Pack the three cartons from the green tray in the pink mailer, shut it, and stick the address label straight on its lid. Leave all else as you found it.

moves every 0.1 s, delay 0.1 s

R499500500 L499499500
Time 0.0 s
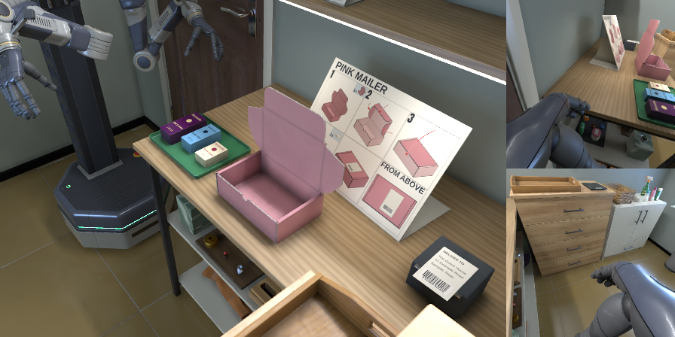C539 R363645497549587502497504400096t515488623i521606624m504606625r487607622l472604602e375640575 L453668612481572433405503530096t515512623i521394624m504394625r487393622l472396602e391693662

hold
R499499501 Li501500500r500511501l500502501
R499499501 L499500501i502500500m501500500r500542494l502524507
Li502500500m502500500r502563467l506554496
Lr503549448l507560468
Lr502521458l505536455
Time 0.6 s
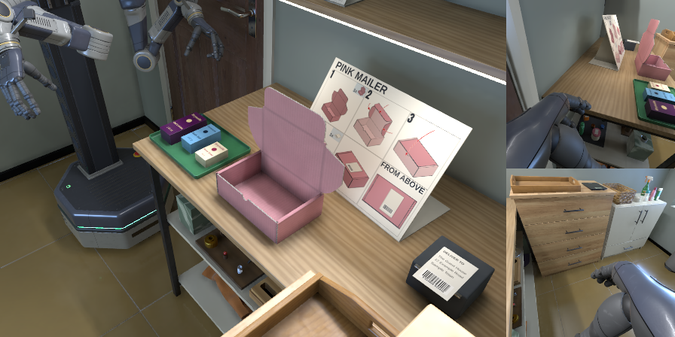C539 R364645497549587502497504400096t515488623i521606624m504606625r487607622l472604602e375640575 L453668613481572434405503530096t515512623i523395624m506394625r489458589l477452596e391693662

Ll501510466
Ll500499485
Lr500500498
Lr500500498l500499497
Ri501500500r500489501l500498501 Lr500500498
Ri502500500m501500500r500458494l502476507 Lr500500498
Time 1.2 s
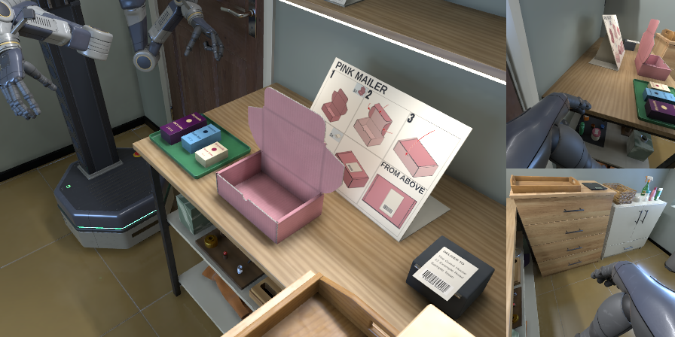C539 R364645497549587502497504400096t515488623i521606624m504606625r487606622l472604602e375640575 L453668613481572434405503530096t515512623i523394624m506394625r490461568l478461560e391693662

Rm502500500r502437467l506446496 Ll501500500
Rm502500500r503451448l507440468 Lr500499499
Ri501500500l505464455 Lr500499499
Rl501490466
Rl500501485
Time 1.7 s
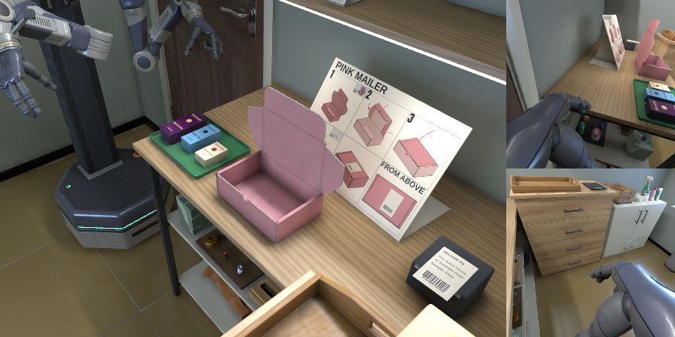C539 R364645497549587502497504400096t515488623i523605624m506606625r490539572l479538569e375640575 L453668613481572434405503531096t515512623i523394624m506394625r490460567l479461560e391693662

Rr500500498
R499498500r500501496l500501497 L499497500
R499493500r500501496e500494500 L499493500e500494500
R499487501r500500498e500487501 L499487500e499486500
R499481501r500500499e500482501 L499481501e499481500
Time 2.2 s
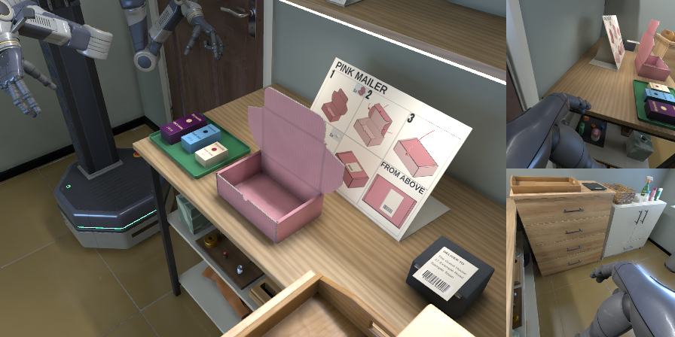C539 R364642497549587502497504400096t515488623i524605624m506606625r490540567l478539560e375637575 L453665612481572433405503530096t515512623i523394624m506394625r490460566l479461560e391690662

R498477501e500479499 L499477501e503479500
R498474500e500477498 L499474501e506479500
R499475500e500477498 L499475500e505479499
R499478500e500479500 L499478500e502479499
R499480501e500480500 L499479501e500480500
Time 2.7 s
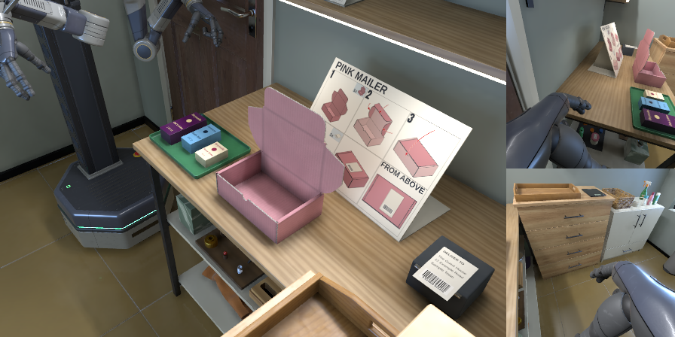C539 R364629497549587502497504400096t515488623i524605624m506606625r490540566l478539559e376624574 L453653612481572434405503530096t515512623i523394624m506394625r490460566l479461560e393678662

R499480501e500480501 L499479501e500480500
R499480501e500480500 L499479500e500480500
R499480500e500480500 L499479500e500480500
R499480500e500480500 L499480500e499480500
R499480500e500481500 L499481501e498480500
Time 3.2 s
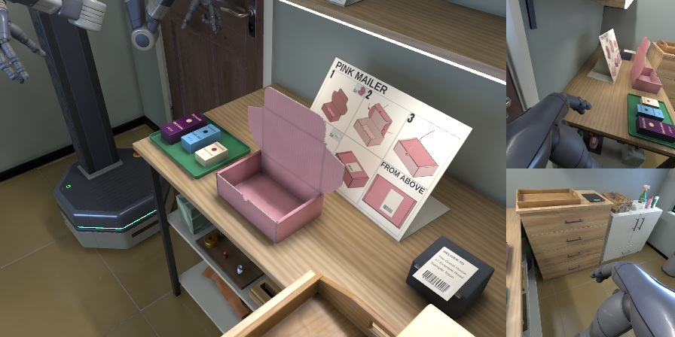C539 R364618497549587502497504400096t515488623i524605624m506606625r490540566l478539559e376613574 L453641612481572434405503530096t515512623i523394624m506394625r490460566l479461560e393667662

R498480501e500481500 L499480501e499480500
R498480501e500480500 L499479500e500480500
R499479501e500480500 L499478500e501480500
R499480500e500481500 L499481501e498480500
R499485500e499484502 L499486501e493481501
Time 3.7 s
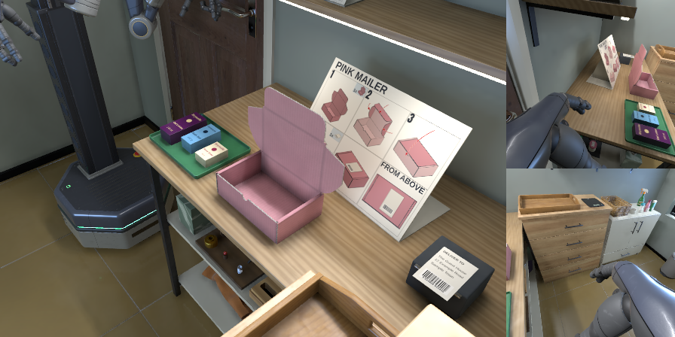C539 R364607497549587502497504400096t515488623i524605624m506606625r490540566l478539559e376602574 L453630612481572434405503530096t515512623i523394624m506394625r490460566l479461560e392656662

R499492501e499490502 L498492500e494487501
hold
hold
R499499500
hold
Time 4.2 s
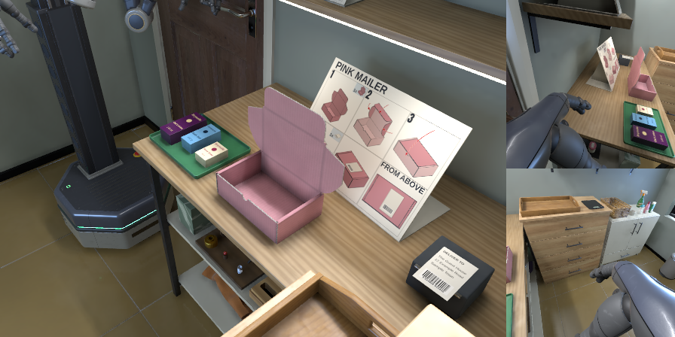C539 R364604497549587502497504400096t515488623i524605624m506606625r490540566l478539559e375600575 L453627612481572434405503531096t515512623i523394624m506394625r490460566l479461560e390653662

L499498501
hold
B501497502
B502493506
B504488509
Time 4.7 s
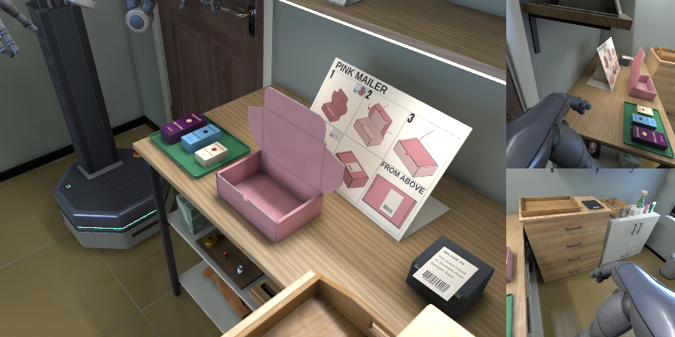C539 R364604497549587502497504400096t515488623i524605624m506606625r490540566l478539559e375600574 L453627613482572433405503530096t515512623i523394624m506394625r490460566l479461560e390653661

B505485512
B506481515
B507477517
B509474520
B510471523
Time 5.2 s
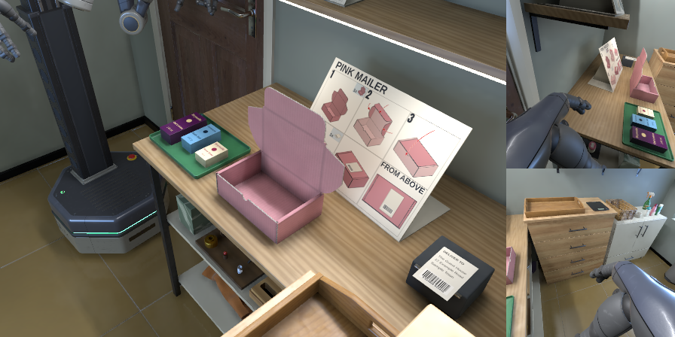C539 R366604489549587505503504400096t515488623i524605624m506606625r490540566l478539559e373600566 L449627610485572432403503525096t515512623i523394624m506394625r490460566l479461560e383653654

B511467526
B512463529
B513460531
B515457533
B516454536
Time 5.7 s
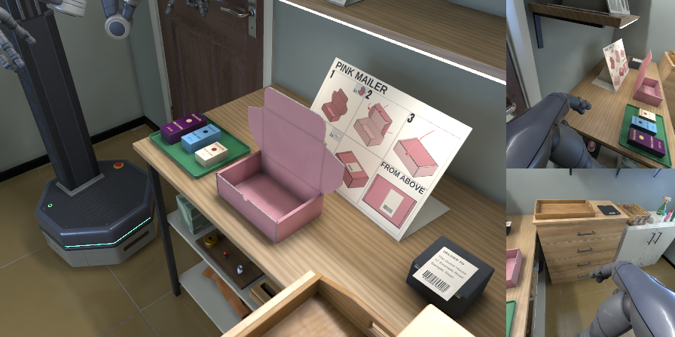C539 R373604476548587510514504401096t515488623i524605624m506606625r490540566l478539559e371600552 L442627604493572431401503514096t515512623i523394624m506394625r490460566l479461560e371653640

B517451538
B518449540
B519446542
B519443544
B520441546
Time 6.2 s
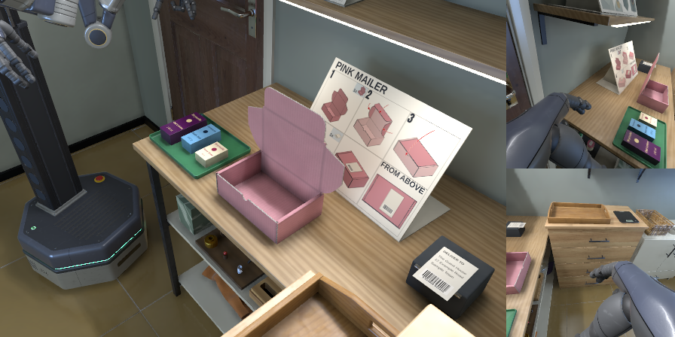C539 R385604457546587517529504404096t515488623i524605624m506606625r490540566l478539559e371600532 L433627595504572431400503498096t515512623i523394624m506394625r490460566l479461560e357653619

B522440548
B523438549
B523436550
B523435551
B524434552
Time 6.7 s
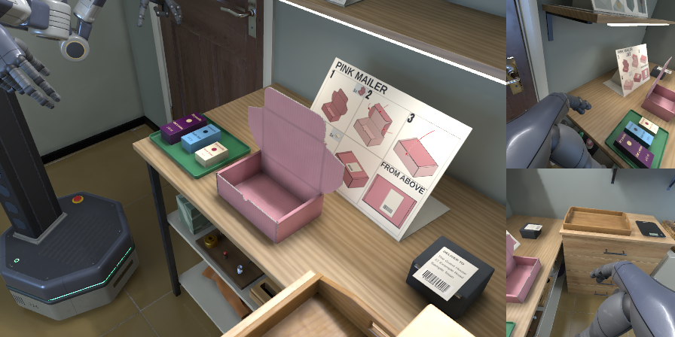C539 R403604437542587526546504412096t515488623i524605624m506606625r490540566l478539559e376600508 L424627582517572433402503479096t515512623i523394624m506394625r490460566l479461560e345653591

B524433553
B525432554
B525431554
B525431555
B525431555
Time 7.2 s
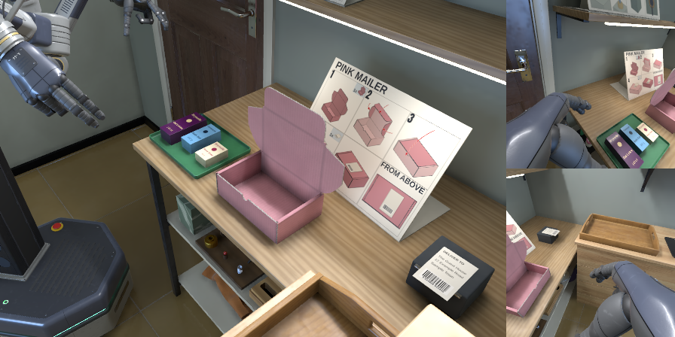C539 R427604420535587534564504423096t515488623i524605624m506606625r490540566l478539559e386600484 L418627566530572438409503460096t515512623i523394624m506394625r490460566l479461560e338653558

B525431554
B525431554
B525431554
B524432553
B524433553
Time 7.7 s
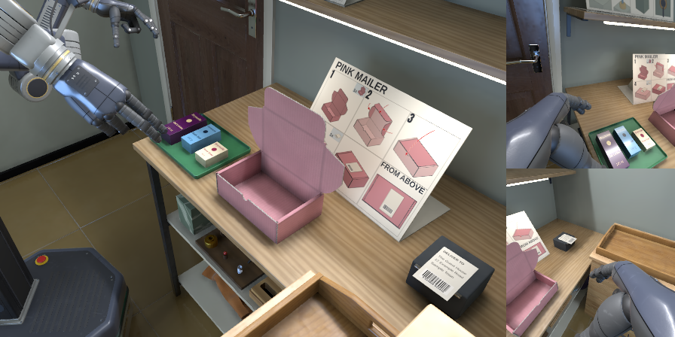C539 R455604408528587541579504438096t515488623i524605624m506606625r490540566l478539559e401600461 L415627548543572446419503441096t515512623i523394624m506394625r490460566l479461560e338653524

B524434552
B523436551
B522438549
B522439548
B521440547
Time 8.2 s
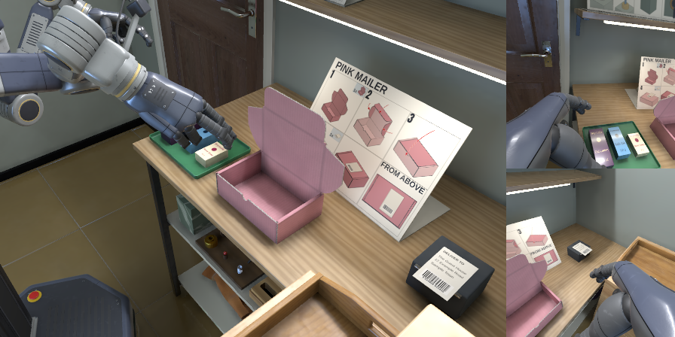C539 R482604402519587545589504455096t515488623i524605624m506606625r490540566l478539559e419600444 L415627532553572455432503426096t515512623i523394624m506394625r490460566l479461560e345653493

B520442545
B519445543
B519448541
B518450539
B516453537
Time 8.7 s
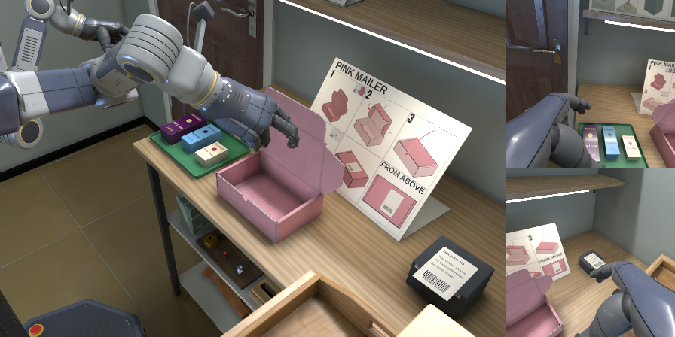C539 R506604401511587548596504471096t515488623i524605624m506606625r490540566l478539559e436600432 L418627518559572465446504416096t515512623i523394624m506394625r490460566l479461560e356653469

L499500500 B515456535
B514459532
B513462529
B511465527
B510469524
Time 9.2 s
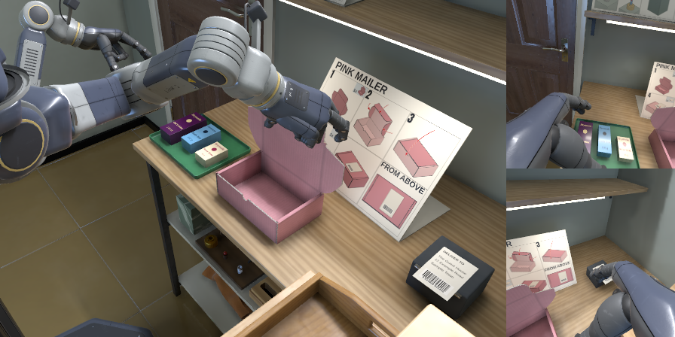C539 R524604404505587549598504483096t515488623i524605624m506606625r490540566l478539559e450599426 L422627508563572473457503410096t515512623i523394624m506394625r490460566l479461560e366653452

B509473522
B508476519
B507479516
B505483513
B504487510
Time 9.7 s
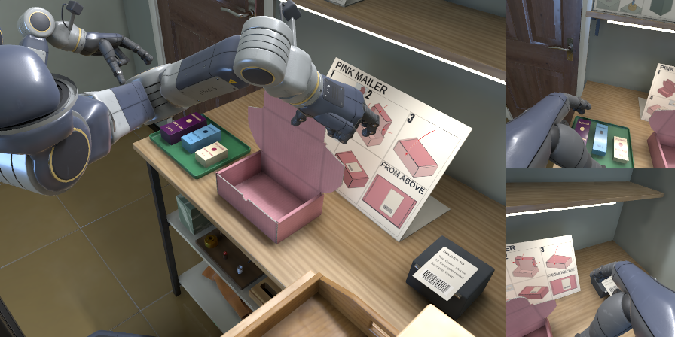C539 R535604406501587549599504491096t515488623i524605624m506606625r490540566l478539559e458599423 L425627503565572477464503407096t515512623i523394624m506394625r490460566l479461560e372653443

B503491507
B502495504
hold
hold
hold
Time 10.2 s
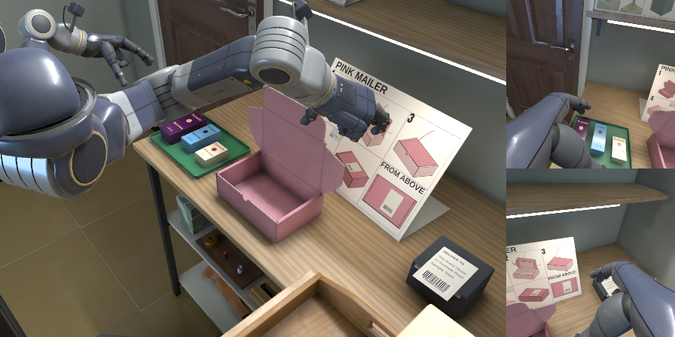C539 R537604407500587549600504493096t515488623i524605624m506606625r490540566l478539559e460599422 L426627502566572479466503406096t515512623i523394624m506394625r490460566l479461560e374653441

hold
hold
R500503498499497498500t500502501i500496501m500498500 L500505499502505502500t500498501i500504501m500502500
R499507497497494496500t500510501i500486501m500489500 L500511500505511505500t500490501i500514501m500511500
R499511496495491494500t500511501i500486501m500488500 L499517501507517508500t500489501i500514501m500512500
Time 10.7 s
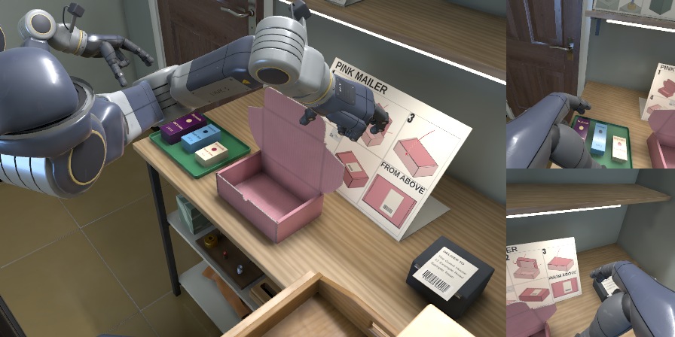C539 R537605407500588548600502496096t515489624i524602625m506605625r490540566l478539559e460601422 L426629502563574477460505408096t515511623i523398625m506395625r490460566l479461560e374652442

R498515495494488492500t500513501i500489500m500488500 L499521501508522510500t500487501i501511500m500512500
R498518495493486491500t500512500i500489500m500488500 L500523500509524510500t500488500i501504500m500511500
R499519495493484490500t500512500i500489500m500488500 L500524500510524510500t500495500i500504500m500505500
R499519494493484490500t500511500i500490500m500488500 L501523500510524510500t500496500i500503500m500505500
R498519493493485490500t500509500i500496500m500495500 L503522500511524510500t500496500r500500499
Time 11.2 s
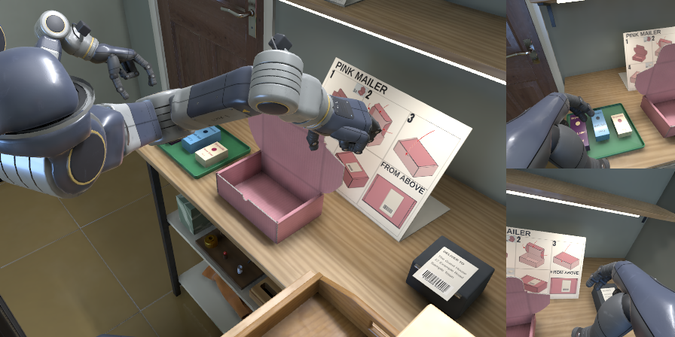C539 R537615405504593537597487523058t515510625i524581626m506584625r490540566l478539559e459612417 L425642502535588469425507434067t515494625i524413626m506412625r490460566l479461560e374651449

R498519494493485490500t500503500i500497500m500495500e497519490 L507521500512524508500t500484499i499506500m500507499r500500497l500500498
R498519494492484490500t500503500e497518489 L509520501512524507500t500497500i500502500m500502500r500500499l500500499
R498519494492484490500t500503499i500496499e498519487 L512518503513524506500t500504500i500499500m501499500r500500501l500500501
R498519494494485490500t501513498i499492499m500493499r500501498l501500498e497520487 L515517503514524504500l500500501
R498519494497485489500t500501500i500501500m500499500r500501500l501500500e496520486 L517516503514524503500m500498500
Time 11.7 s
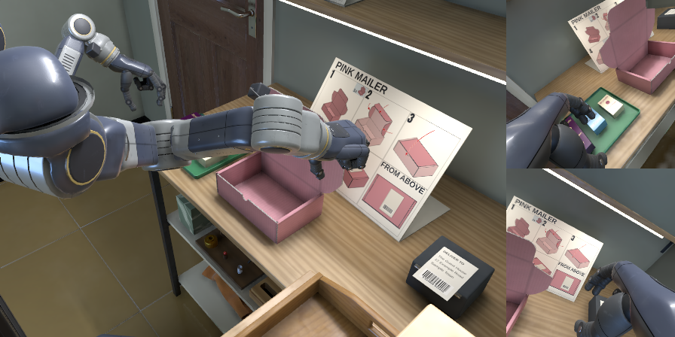C539 R536626402513596526581475553043t515518624i524575625m506577625r490540566l478539559e458623410 L429654504509598480403505478059t515489625i524415626m506416625r490460566l479461559e375650455

R497519493500484488500i500503500r500500501e496519485 L518515504514524502500
R497520492502484487500l500500501e496518484 L519514504514524501500
R498520492502485487500e497517484 L519514503514523500500
R498520493502485488500t500499500e499515484 L519514504514523497500
R498520493502484488500e501514484 L518515504513524494500
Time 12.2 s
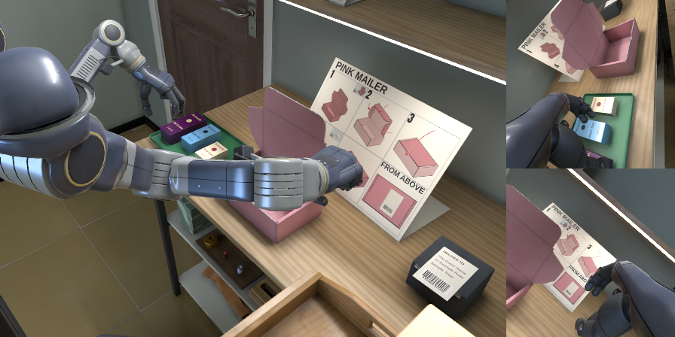C539 R536637399527591532554458573043t515518624i523576625m506576625r490540566l479539559e456633401 L439663508503600505403502525062t515492624i524415626m506415625r490460566l479461559e376648460

R498520493502484488500e502513483 L517515504513524493500
R498520493501485488500e503512483 L517515505512524493500
R498519493501485488500 L517515505512524493500
R498518494502486489500e503512480 L516514505512523492500
R499513495502489492500e501511481 L513511504510519493500
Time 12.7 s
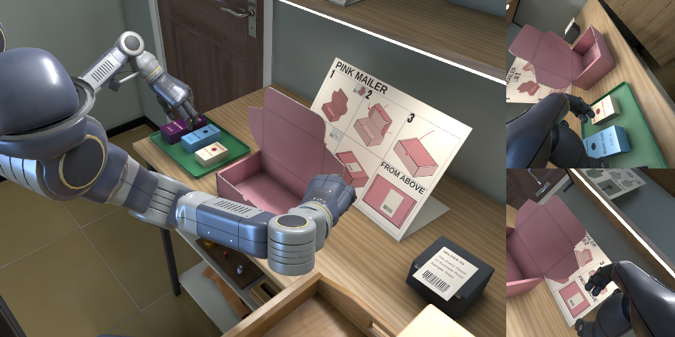C539 R535648396536582544519447583043t515518624i523576625m506576625r490540566l479539559e457640391 L450672511522595522425502566062t515492624i524415626m506415625r490460566l479461559e378646464

R499509496501493494500e500508485 L509508502507513496500
L504504501504507498500
R499501499
hold
hold
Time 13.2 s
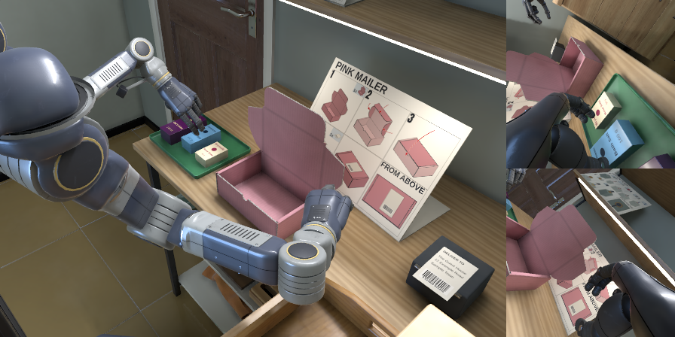C539 R535651395538579549508445583043t515518624i523576625m506576625r490540566l479539559e457642387 L454675513532591526438499578062t515492624i524415626m506415625r490460566l479461559e378646466

hold
hold
R499499499 L499499499
R499499499500499500500
L499499499
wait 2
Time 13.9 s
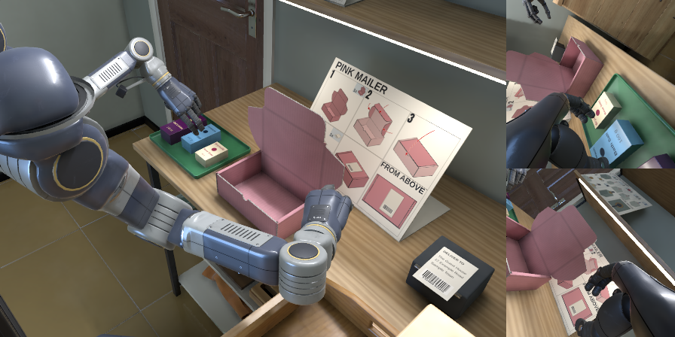C539 R535651395537579549507445583043t515518624i523576625m506576625r490540566l479539559e458642387 L454674513531591526437500578062t515492624i524415626m506415625r490460566l479461559e378646466

L503510505
L507522511500499500500
L509526511
L509526509t500496500i500503500m500504500
L508524507t500488500i500511500m500512500
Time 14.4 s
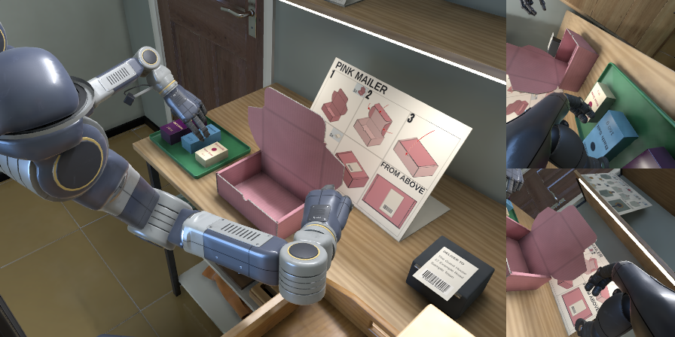C539 R535651395537579549507445583043t515518624i523576625m506576625r490540566l479539559e458642387 L458686517531592526437500578061t515491625i524415626m506416625r490460566l479461559e381644469

L506519504t500488500i500511500m500512500
L503510502t500489500i500512500m500511500
L501504501t500497499i500500499m500500499r500500499
L500503500t501488498i499503499m500503498r500500497l500500498
L500503500t502479496i499507499m500507498l501500497
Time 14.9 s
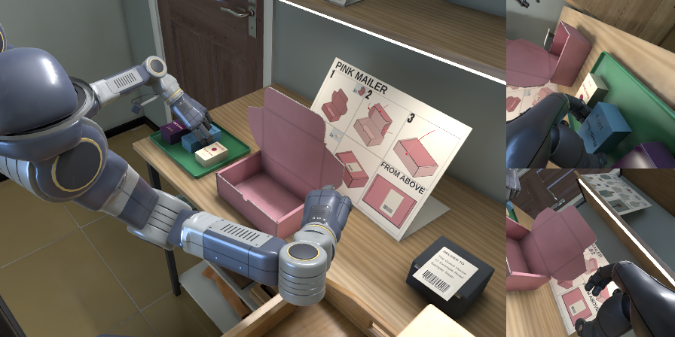C539 R535651394537579549507445583043t515518624i523576625m506576625r490540566l479539559e458642387 L460691519531591526437500577047t515484624i524423625m506423625r490460565l478461559e382643470

Lt502479496i499509499m500509498r500500497
Lt502478496i499511498m500511498r500500497l501499498
L500500499r500500497l501500498
L499493499r500500497l500500498
L499482498r500500497l500500498
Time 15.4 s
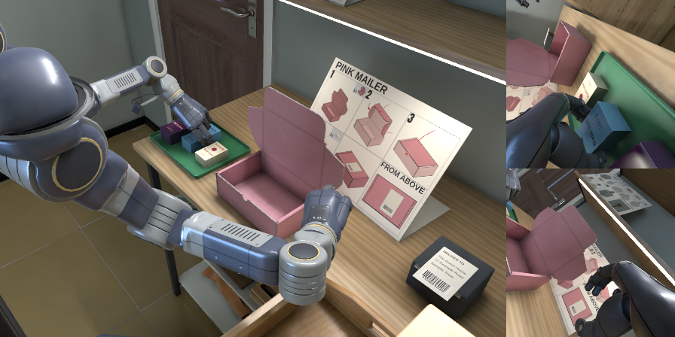C539 R535651395537579549507445583043t515518624i523576625m506576625r490540566l479539559e458642387 L460690519531591526437500578045t515484624i524424625m506424625r490460561l479460555e382643470

L499465495
L500455489r500499498l500499498
L508463474
L518478460
L524487453r500499499l500499499
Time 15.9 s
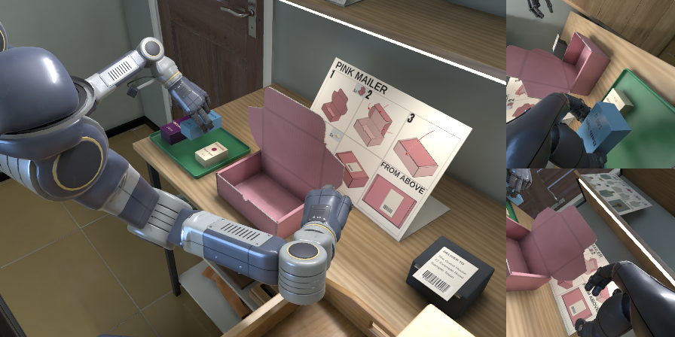C539 R535651395537579549507445583043t515518624i523576625m506576625r490540566l479539559e458642387 L464673508531591526437500577045t516484624i524424625m506424625r490459558l478459552e382645467

L525491452
L526493452
L528494454r499499499l500500499
L531496456e509499498
L534499458
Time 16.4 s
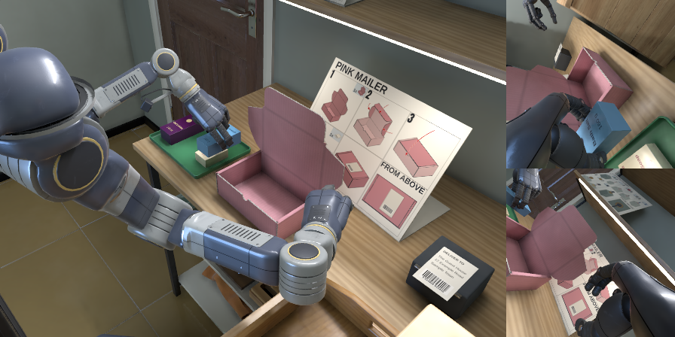C539 R535651395537579549507445583043t515518624i523576625m506576625r490540566l479539559e458642387 L480670483531592526437499577045t516484624i524424625m506424625r490458556l478458551e386647461

L535500460
L534500461
L529500466
L522500474
L512499486
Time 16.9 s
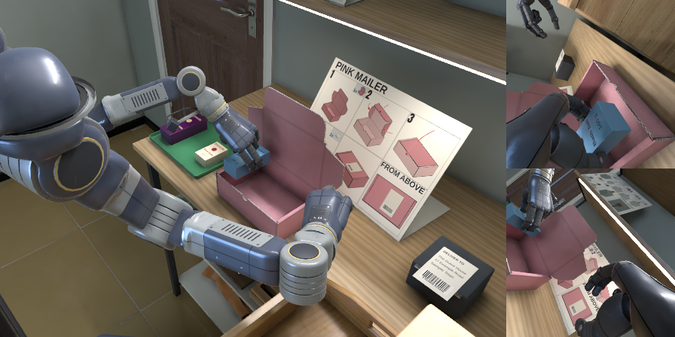C539 R535651395537579549507445583043t515518624i523576625m506576625r490540566l479539559e458642387 L497670463531592526437499577045t516484624i524424625m506424625r490458556l478458551e395644461

hold
hold
L498499501500500499500
L499500501
L501508503
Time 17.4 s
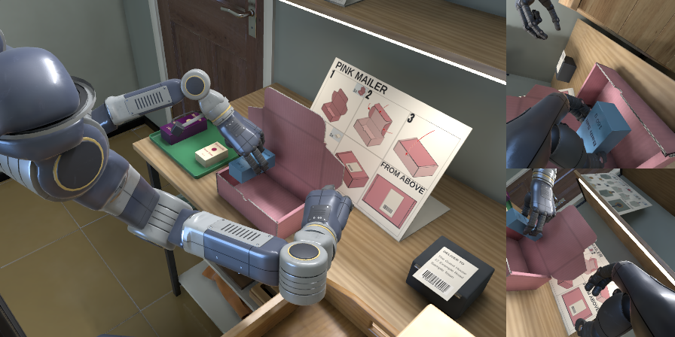C539 R535651395537579549507445583043t515518624i523576625m506576625r490540566l479539559e458642387 L498670463531591526437500577045t516484624i524424625m506424625r490458556l478458551e396644461

L503517506
L502526504
L500531501
L499528500
L499520500
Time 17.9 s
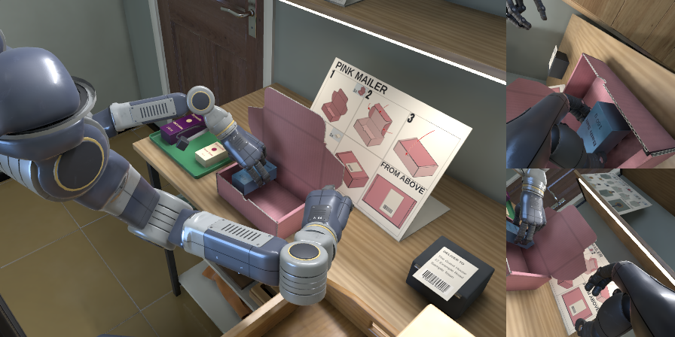C539 R535651395537579549507445583043t515518624i523576625m506576625r490540566l479539559e458642387 L500685464531591526437500577045t516484624i524424625m506424625r490458556l478458551e395645459

L498515499
L498513499t500483497i500508499m499508498r500499500
L499508500t500494500i500503500m500503500
L499503500t500501500i500499500m500499500r500501500
Lt500502500i500498500m500498500r500501500
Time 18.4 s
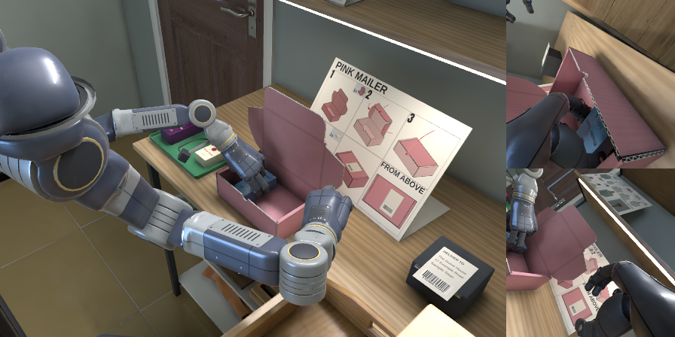C539 R535651395537579549507445583043t515518624i523576625m506576625r490540566l479539559e458642387 L500691464531591526437500577048t516486625i524422625m506423625r490458556l478459551e394646458

Lt500503500i500497500m500497500
Lt500503500i500496500m500496500
hold
Lr500500503l501501504
Lr500501504l500501503
L499499500r500501507l501502505
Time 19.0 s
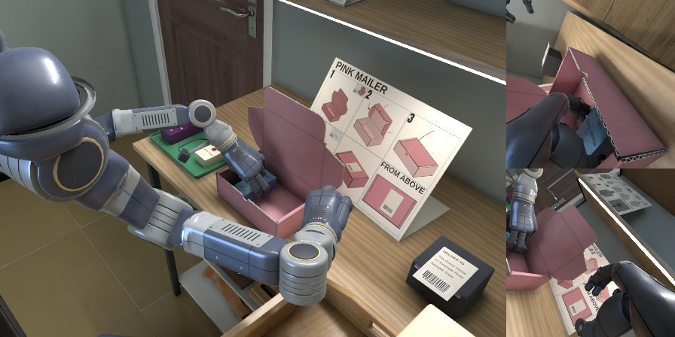C539 R535651395537579549507445583043t515518624i523576625m506576625r490540566l479539559e458642387 L499691464531591526437500577056t515489625i524418625m506419625r490459558l478459553e394646458

Ll500501503
Lr500500504l500500503
Ll500500503
Lr500500502l501500502
Lt500499500
L497494498l501500501
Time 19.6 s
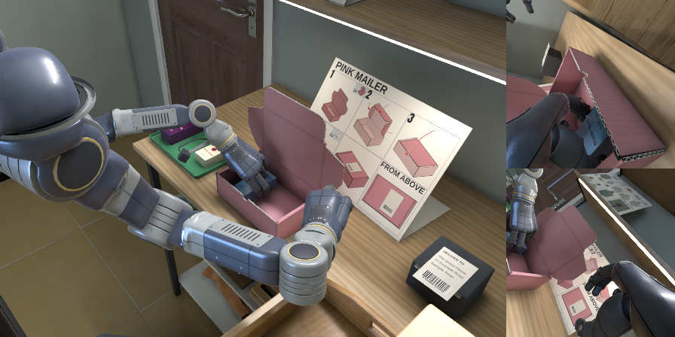C539 R535651395537579549507445583043t515518624i523576625m506576625r490540566l479539559e458642387 L499691464531591526437500577056t515489625i524418625m506419625r490459566l479461559e394646458

L493484496
L490473493
L487465490
L482465495t499508500i500492500m500492500
L476468508
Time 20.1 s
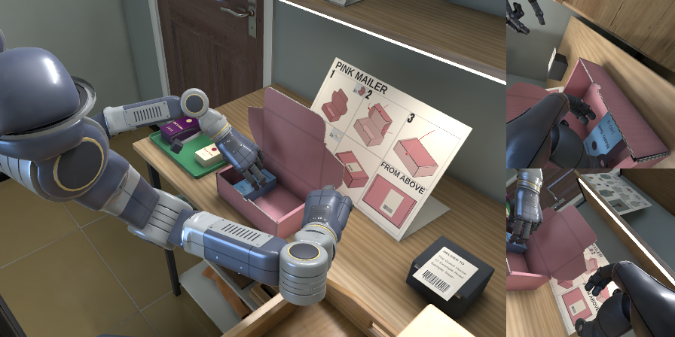C539 R535651395537579549507445583043t515518624i523576625m506576625r490540566l479539559e458642387 L495678461532591526437500578056t515488625i524418625m506418625r490459566l479461559e390647457

L470476522500499500500t500506500i500495500
L466486534
L465494541500500500500
L465497543
L465500543
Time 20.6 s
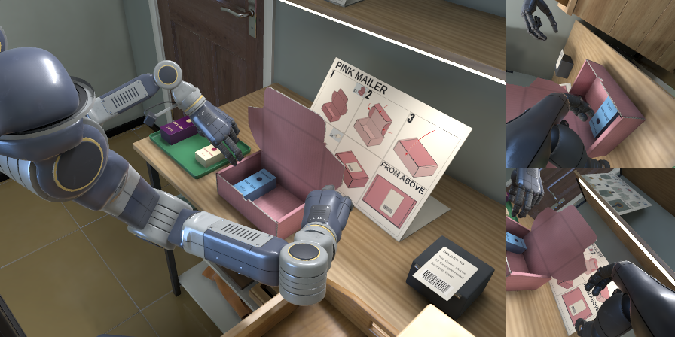C539 R535651395537579549507445583043t515518624i523576625m506576625r490540566l479539559e458642387 L478669477532591527436500577070t515496625i524411626m506411625r490459566l479461559e382649456

L465503544500500500500
L466505544
L467506543501500500500
L467506543
L466505543
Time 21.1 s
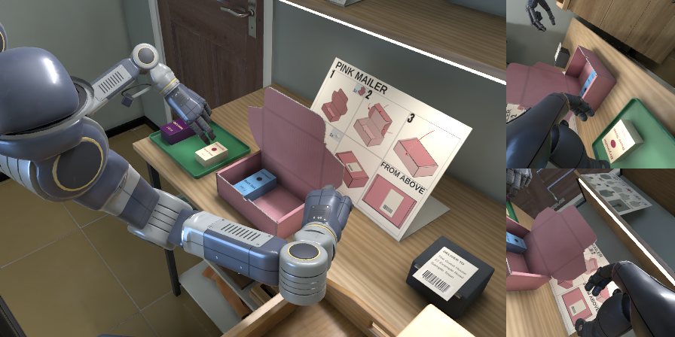C539 R535651395537579549507445583043t515518624i523576625m506576625r490540566l479539559e458642387 L459671501533590527436500577070t515496625i524411626m506411625r490459566l479461559e379648460

L466505543e492493519
L467505542501499499500
L470505538
L475504531
L483502520
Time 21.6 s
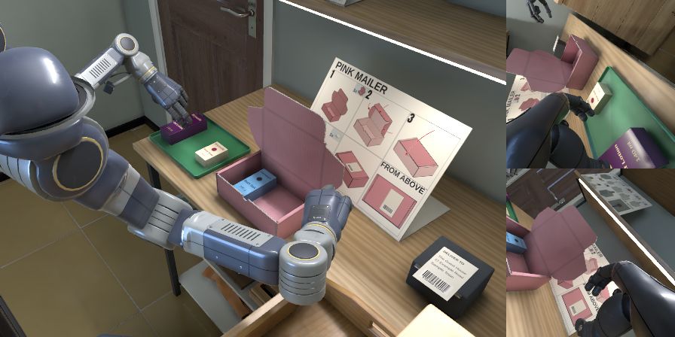C539 R535651395537579549507445583043t515518624i523576625m506576625r490540566l479539559e458642387 L442674524534590528436500577070t515496625i524411626m506411625r490459566l479461559e375644469

L493500508
hold
hold
hold
hold
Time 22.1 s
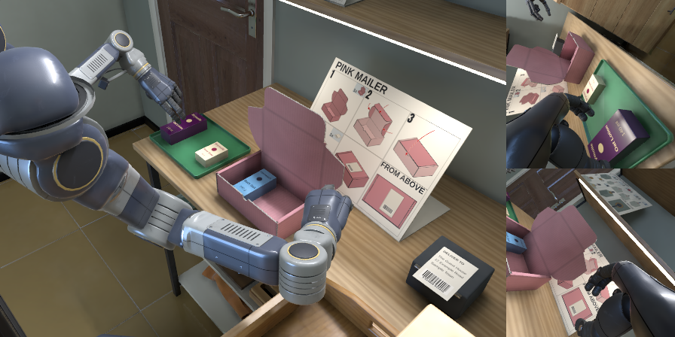C539 R535651395537579549507445583043t515518624i523576625m506576625r490540566l479539559e458642387 L439675528534590528436500577070t515496625i524411626m506411625r490459566l479461559e375643471

L500500499
hold
L500500498
hold
L500499499
hold
L502505501
